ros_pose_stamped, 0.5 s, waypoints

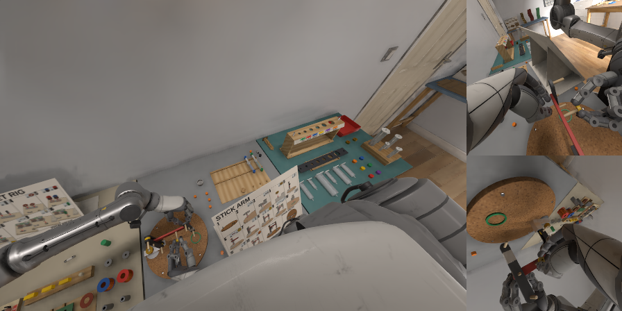R 300 117 160, 100 -1 0, 1 84 -54, 7, tips 17 39 134, 26 63 135, 7 61 135, -11 46 60. L 368 83 162, -31 0 -95, 1 100 0, 10, tips 16 -37 134, 25 -64 135, 7 -64 135, -11 -65 131. Base. Head -24 52. Camera 122 -29 828, 56 -25 -79, -41 -91 0
right_pose: {position: {x: 0.3004, y: 0.1172, z: 0.1598}, orientation: {x: -0.198, y: 0.678, z: -0.202, w: 0.679}}
right_gripper: {position: 0.0070}
right_thumb: {thumb_x: 0.0166, thumb_y: 0.0388, thumb_z: 0.1338}
right_index: {index_x: 0.0257, index_y: 0.0632, index_z: 0.1346}
right_middle: {middle_x: 0.0071, middle_y: 0.0608, middle_z: 0.1351}
right_ring: {ring_x: -0.0109, ring_y: 0.0462, ring_z: 0.0601}
left_pose: {position: {x: 0.3677, y: 0.0826, z: 0.1623}, orientation: {x: -0.003, y: -0.988, z: 0.001, w: 0.157}}
left_gripper: {position: 0.0104}
left_thumb: {thumb_x: 0.0163, thumb_y: -0.0372, thumb_z: 0.1343}
left_index: {index_x: 0.0247, index_y: -0.0635, index_z: 0.1350}
left_middle: {middle_x: 0.0067, middle_y: -0.0641, middle_z: 0.1353}
left_ring: {ring_x: -0.0112, ring_y: -0.0648, ring_z: 0.1314}
base: {forward: 0.0000, left: 0.0000, turn_left: 0.000}
head: {pan: -0.420, tilt: 0.908}

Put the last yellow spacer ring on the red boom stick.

right_pose: {position: {x: 0.3020, y: 0.1181, z: 0.1603}, orientation: {x: -0.198, y: 0.678, z: -0.202, w: 0.679}}
right_gripper: {position: 0.0000}
right_thumb: {thumb_x: 0.0157, thumb_y: 0.0511, thumb_z: 0.1298}
right_index: {index_x: 0.0242, index_y: 0.0568, index_z: 0.1322}
right_middle: {middle_x: 0.0068, middle_y: 0.0557, middle_z: 0.1329}
right_ring: {ring_x: -0.0109, ring_y: 0.0453, ring_z: 0.0607}
left_pose: {position: {x: 0.3678, y: 0.0825, z: 0.1624}, orientation: {x: -0.003, y: -0.988, z: 0.001, w: 0.157}}
left_gripper: {position: 0.0105}
left_thumb: {thumb_x: 0.0167, thumb_y: -0.0371, thumb_z: 0.1343}
left_index: {index_x: 0.0247, index_y: -0.0636, index_z: 0.1350}
left_middle: {middle_x: 0.0069, middle_y: -0.0642, middle_z: 0.1350}
left_ring: {ring_x: -0.0112, ring_y: -0.0652, ring_z: 0.1314}
base: {forward: -0.0001, left: 0.0000, turn_left: 0.000}
